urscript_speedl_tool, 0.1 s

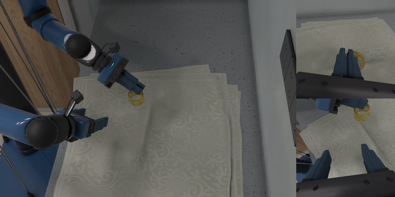R -236 871 644, 35 67 66, 89 -1 -46, 68. L -104 882 754, 77 52 -36, -45 5 -89, 5. Camera 1031, -7 78 63, 100 9 0

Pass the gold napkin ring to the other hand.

speedl(in_tool([0.037, 0.015, 0.017, 0.13, 0.41, -0.31]), a=5) # right
rq_move(71) # right
speedl(in_tool([-0.054, 0.157, -0.122, -0.22, 0.01, 0.22]), a=5) # left
rq_move(255) # left
